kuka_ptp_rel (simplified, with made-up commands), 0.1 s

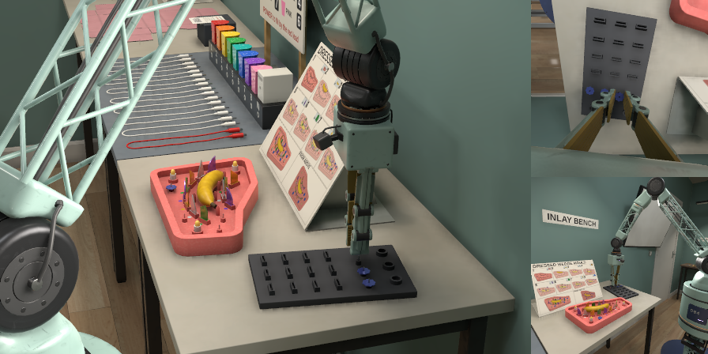R joints 62 36 115 0 28 -144, 356 -603 869, 0 -1 -100, 99 -14 1, 22. Torso joints 76. Base. Camera -959 -50 1653, 87 -25 -42, -28 -96 0

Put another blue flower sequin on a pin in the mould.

PTP_REL {A1 -1.18, A2 -1.13, A3 0.04, A4 -0.19, A5 1.24, A6 0.94}
GRIP(18.2)
